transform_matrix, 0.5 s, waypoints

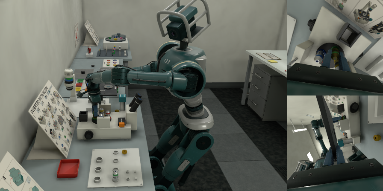R 401 -316 182, 2 100 -1, 0 -1 -100, 10. L 505 -6 118, -1 0 -100, 33 -94 0, 23. Base. Camera 367 1456 847, -8 -92 -39, -100 8 3
right matrix: 1.000 0.005 0.023 0.401 -0.023 -0.012 1.000 -0.316 0.005 -1.000 -0.012 0.182; gripper: 0.010
left matrix: 0.945 0.327 -0.007 0.505 0.327 -0.945 -0.004 -0.006 -0.008 0.002 -1.000 0.118; gripper: 0.023
base: 0.000 0.000 0.000

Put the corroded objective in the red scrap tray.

right matrix: 1.000 0.022 0.022 0.400 -0.022 0.004 1.000 -0.315 0.022 -1.000 0.005 0.184; gripper: 0.000
left matrix: 0.192 0.981 -0.010 0.505 0.981 -0.192 -0.009 -0.007 -0.011 -0.008 -1.000 0.123; gripper: 0.014
